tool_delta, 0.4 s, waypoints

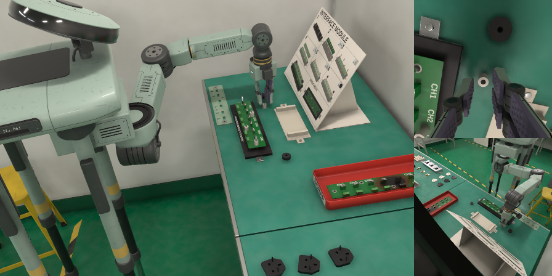R 111 896 1427, 0 100 0, 94 0 35, 23. Base. Camera 939, -7 59 80, 99 11 0

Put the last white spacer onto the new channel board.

R500500515500500500500 B500500500
